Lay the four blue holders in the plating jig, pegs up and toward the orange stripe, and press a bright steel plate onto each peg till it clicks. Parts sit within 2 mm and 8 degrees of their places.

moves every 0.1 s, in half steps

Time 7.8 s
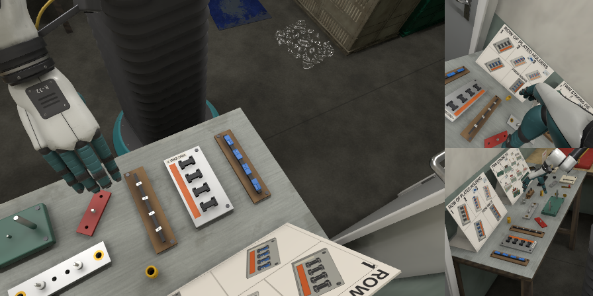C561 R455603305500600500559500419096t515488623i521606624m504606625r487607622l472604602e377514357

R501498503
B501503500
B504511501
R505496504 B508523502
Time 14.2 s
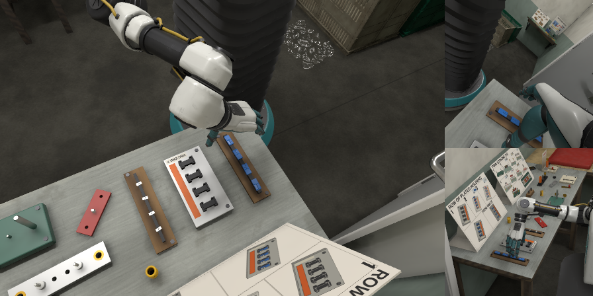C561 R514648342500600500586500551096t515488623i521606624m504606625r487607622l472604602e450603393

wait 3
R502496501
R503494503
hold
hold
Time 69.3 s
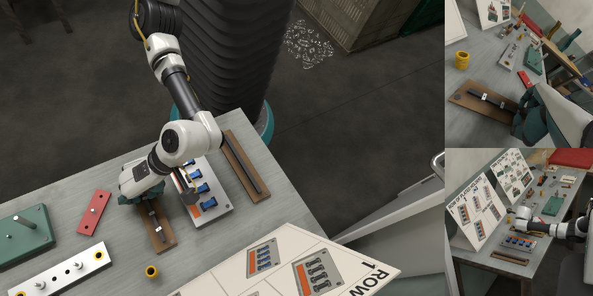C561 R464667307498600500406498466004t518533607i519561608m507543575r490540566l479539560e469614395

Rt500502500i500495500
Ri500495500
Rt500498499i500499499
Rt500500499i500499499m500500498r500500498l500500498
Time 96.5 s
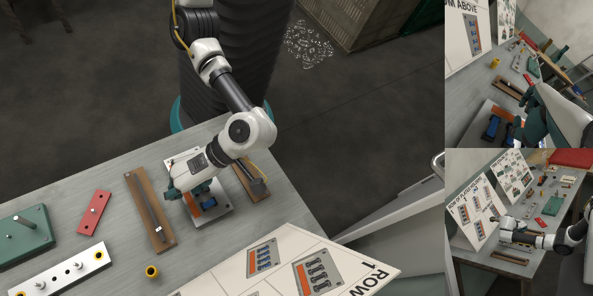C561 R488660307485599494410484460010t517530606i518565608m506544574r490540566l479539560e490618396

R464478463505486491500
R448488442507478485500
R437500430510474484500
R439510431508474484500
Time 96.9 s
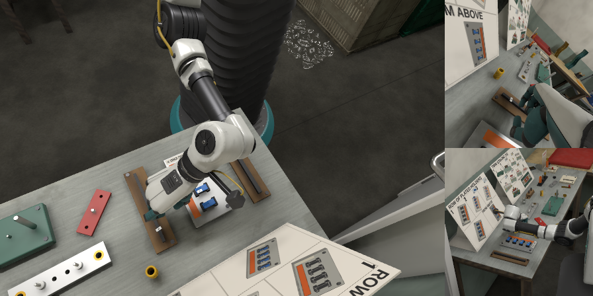C561 R478660295495600498415494447010t517530606i518565608m506544574r490540566l479539560e482613390

R454514449506480487500
R472512471503486491500
R489506488
hold
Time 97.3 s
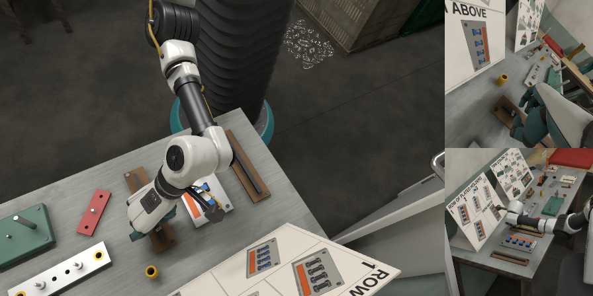C561 R473662289500600500420500440010t517530606i518565608m506544574r490540566l479539560e479609385

hold
hold
R499506502499502502500
R500516500
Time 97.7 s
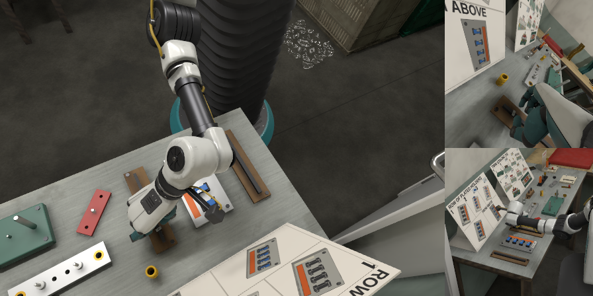C561 R473664289500600500419500441010t517530606i518565608m506544574r490540566l479539560e480609385

R500518500497502501500
R500514500497502501500
R499508502
R501502503
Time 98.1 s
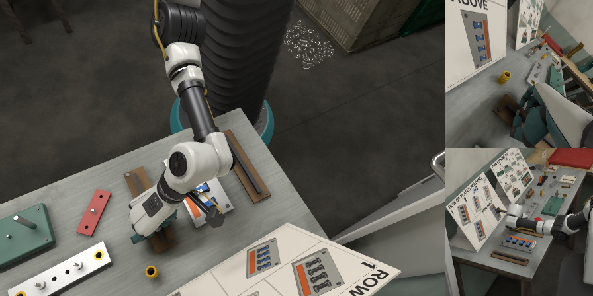C561 R473667289499600499419499442010t517530606i518565608m506544574r490540566l479539560e482608384

hold
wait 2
Rt500505500i500495500
hold
Ri500495500
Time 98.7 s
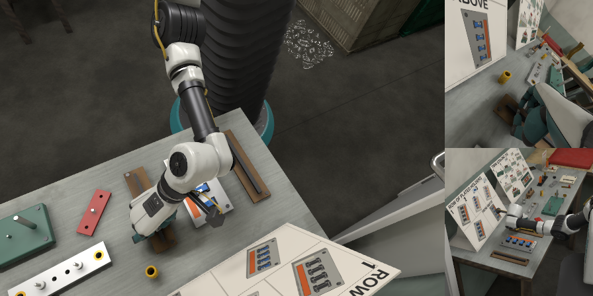C561 R473667289499600499419499442005t517533606i518561608m506544574r490540566l479539560e482609384

Ri501495500
R499496502i501495500
Rt500497500i500499500
Rt500500499i500499498m500500499r500501499l500500499
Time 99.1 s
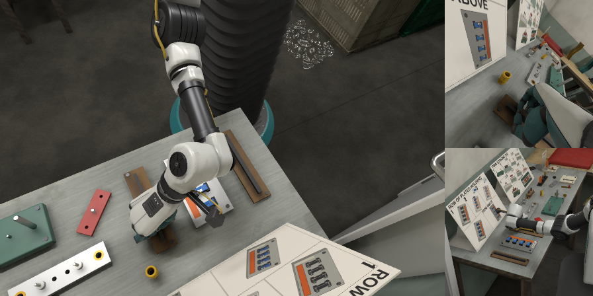C561 R473667289499600499419499442002t517534606i519557608m506544574r490540566l479539560e482608384

Rm500500497r500500497l500500497
Ri500498499
Rm500500497r500500497l500500497
Rm500500497l500501498
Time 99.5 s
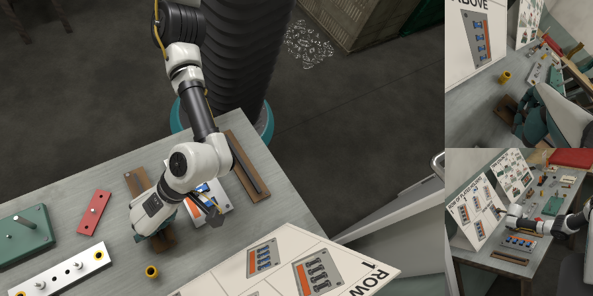C561 R473667289499600499419499442001t517534605i519556607m507544571r490540562l478539556e482608384

Rt500501500m500500497r500501498
Ri500499500
Rr500501499
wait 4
R501496504
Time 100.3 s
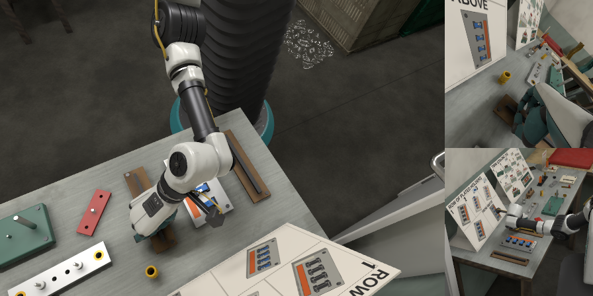C561 R473667289499600499419499442000t517535605i519556607m507544568r490541561l478540555e482608384

hold
R499494502
R501490503500502500500
R510480508500506500500t500501500i500498500
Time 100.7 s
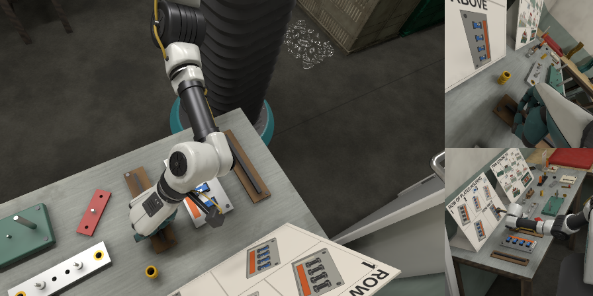C561 R473666289499600499418499442000t517535605i519556607m507544568r490541561l478540555e482608384

R524470517500510500500
R551466532500522500500
R577468547500536500500
R593474555501544498500t501502499i501497499
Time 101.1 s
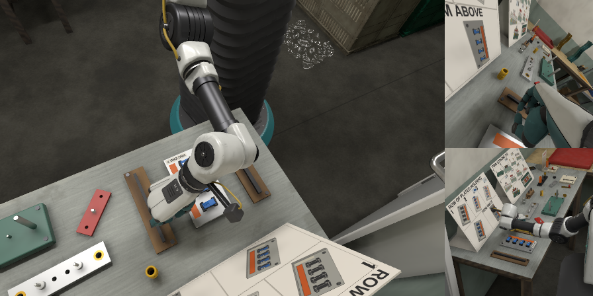C561 R484661295499600499410499457000t517535606i519555608m507544568r490541561l478540555e487610386

R592484554501542498500
R568494542500532500500
R542500527502520501500
R517500512502510501500
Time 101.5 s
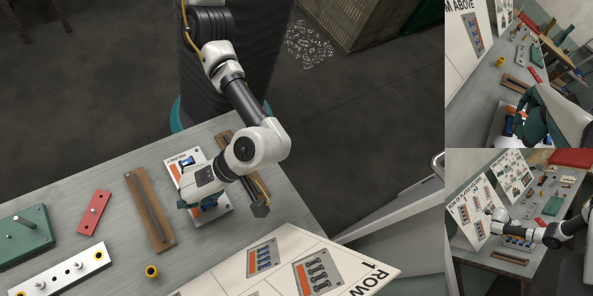C561 R496660302500600500403500476000t518535606i519555608m507544568r490541561l478540555e498611387

hold
R501496504
hold
hold
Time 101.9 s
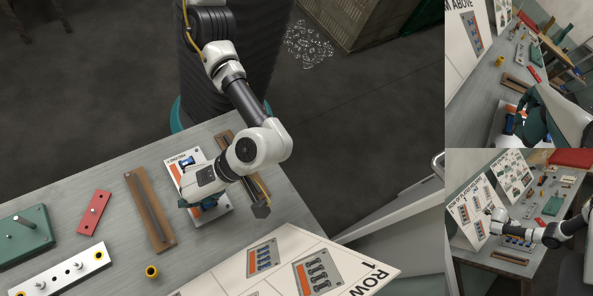C561 R496660302500600500403500476000t518535606i519555608m507544568r490541561l478540555e498610387

R509504503501500498500
R518512504
R520516504
R515512505
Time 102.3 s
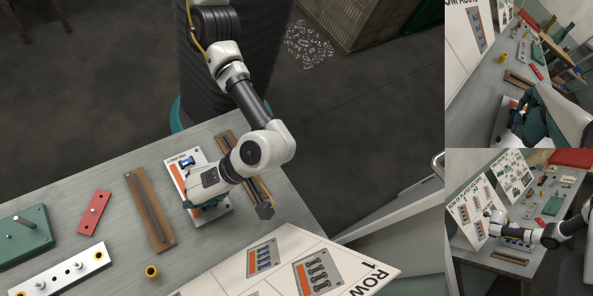C561 R499663303500600501403501476000t518535606i519555608m507544568r490541561l478540555e501610387

R508506503
R503504503
hold
hold
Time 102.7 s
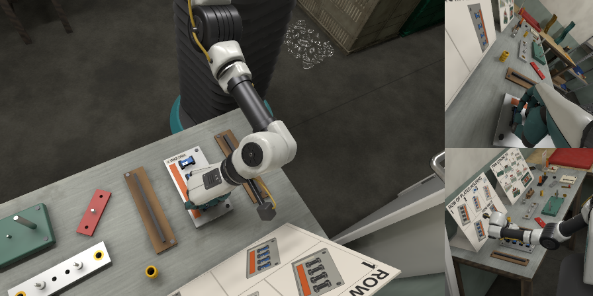C561 R499664303500600501403501476000t518535606i519555608m507544568r490541561l478540555e502610387

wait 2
Ri500498499
Rt500501500i500501499m500500501r500500501
Rt500497501i499506500m500500504r500499503l501499503
Rt500495501i499509500m500500506r500499505
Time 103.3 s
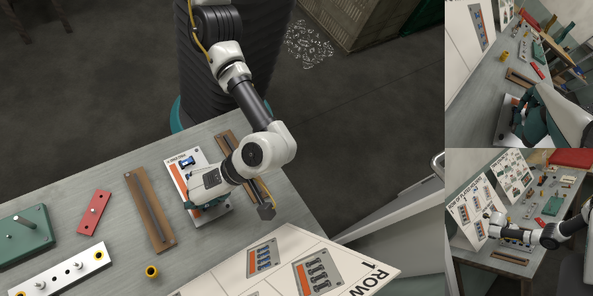C561 R499664303500600501403501476003t518533606i519559608m507544571r490540563l479540557e502610387

Rl501499503
Ri499504500l500500502
Rl500500501
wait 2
R499490502
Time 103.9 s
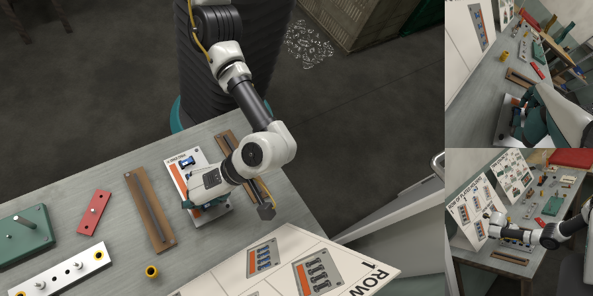C561 R499664303500600501403501476009t518530607i518564608m507544574r490540566l479539559e502610387

R497486503
R494482506
R491484508
R491488508499502497500
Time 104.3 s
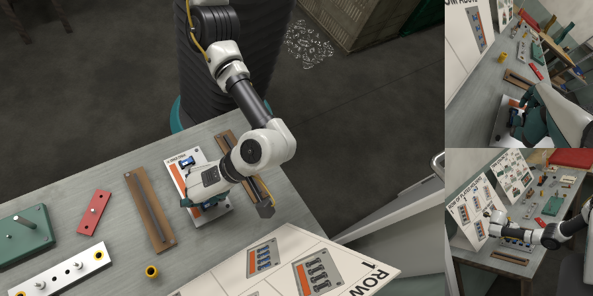C561 R499662303500600500403501476009t518530607i518564608m507544574r490540566l479539559e500610387

hold
R496496505
hold
hold
hold
